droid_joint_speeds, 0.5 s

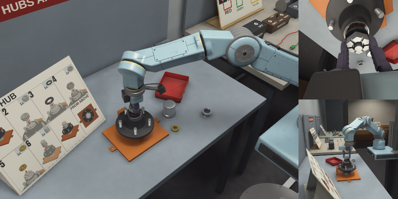R joints -45 60 12 48 -36 87 -42, 506 526 1019, 0 -1 -100, 95 -32 0, 35. Torso joints 592. Base. Camera -83 948 1755, 56 -46 -69, -64 -77 0

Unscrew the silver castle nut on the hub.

[0.19, -0.05, 0.33, 0.18, -0.26, -0.08, -1.81, 0.98, 0.000, 0.000, 0.000, 0.000]
